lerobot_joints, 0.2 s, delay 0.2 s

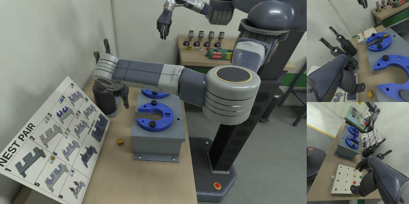R joints 96 80 -73 100 117 -92 -62, 340 -363 292, 0 0 -100, 35 94 0, 52, tips 14 13 124, 23 80 125, 6 80 125, -10 40 66, -22 40 59. L joints 55 89 -96 76 127 -69 -60, 498 215 224, -13 -5 -99, -26 97 -1, 33, tips 15 -14 124, 15 -80 125, 6 -44 75, -10 -40 66, -21 -39 60. Torso joints 623. Base. Camera 379 738 656, 1 -77 -64, -100 -5 3
{"right_j1.pos": 96.4, "right_j2.pos": 79.7, "right_j3.pos": -73.4, "right_j4.pos": 100.3, "right_j5.pos": 116.7, "right_j6.pos": -92.1, "right_j7.pos": -62.4, "right_grip.pos": 54, "right_thumb_x.pos": 14.4, "right_thumb_y.pos": 13.5, "right_thumb_z.pos": 124.3, "right_index_x.pos": 23.5, "right_index_y.pos": 79.8, "right_index_z.pos": 125.2, "right_middle_x.pos": 6.0, "right_middle_y.pos": 80.3, "right_middle_z.pos": 124.9, "right_ring_x.pos": -9.8, "right_ring_y.pos": 40.0, "right_ring_z.pos": 65.8, "right_little_x.pos": -21.6, "right_little_y.pos": 39.6, "right_little_z.pos": 59.5, "left_j1.pos": 54.8, "left_j2.pos": 89.0, "left_j3.pos": -96.3, "left_j4.pos": 76.3, "left_j5.pos": 127.1, "left_j6.pos": -68.7, "left_j7.pos": -59.9, "left_grip.pos": 35, "left_thumb_x.pos": 14.9, "left_thumb_y.pos": -13.6, "left_thumb_z.pos": 124.1, "left_index_x.pos": 15.4, "left_index_y.pos": -79.8, "left_index_z.pos": 124.9, "left_middle_x.pos": 6.1, "left_middle_y.pos": -43.6, "left_middle_z.pos": 74.8, "left_ring_x.pos": -9.9, "left_ring_y.pos": -40.4, "left_ring_z.pos": 66.4, "left_little_x.pos": -21.3, "left_little_y.pos": -39.2, "left_little_z.pos": 60.0, "t1.pos": 623.1, "forward.pos": 0.0, "left.pos": 0.0, "turn_left.pos": 0.0}

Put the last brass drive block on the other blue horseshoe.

{"right_j1.pos": 96.4, "right_j2.pos": 79.8, "right_j3.pos": -73.3, "right_j4.pos": 100.3, "right_j5.pos": 116.8, "right_j6.pos": -92.1, "right_j7.pos": -62.4, "right_grip.pos": 54, "right_thumb_x.pos": 14.5, "right_thumb_y.pos": 13.2, "right_thumb_z.pos": 124.3, "right_index_x.pos": 23.5, "right_index_y.pos": 79.9, "right_index_z.pos": 125.2, "right_middle_x.pos": 6.0, "right_middle_y.pos": 80.3, "right_middle_z.pos": 124.9, "right_ring_x.pos": -9.9, "right_ring_y.pos": 39.9, "right_ring_z.pos": 65.7, "right_little_x.pos": -21.4, "right_little_y.pos": 39.6, "right_little_z.pos": 59.6, "left_j1.pos": 51.0, "left_j2.pos": 80.3, "left_j3.pos": -99.4, "left_j4.pos": 59.6, "left_j5.pos": 125.9, "left_j6.pos": -69.2, "left_j7.pos": -66.8, "left_grip.pos": 35, "left_thumb_x.pos": 15.0, "left_thumb_y.pos": -13.2, "left_thumb_z.pos": 124.1, "left_index_x.pos": 15.4, "left_index_y.pos": -80.0, "left_index_z.pos": 124.9, "left_middle_x.pos": 6.0, "left_middle_y.pos": -43.2, "left_middle_z.pos": 74.5, "left_ring_x.pos": -9.9, "left_ring_y.pos": -39.7, "left_ring_z.pos": 65.8, "left_little_x.pos": -21.1, "left_little_y.pos": -39.2, "left_little_z.pos": 60.1, "t1.pos": 622.2, "forward.pos": 0.0, "left.pos": 0.1, "turn_left.pos": 0.0}
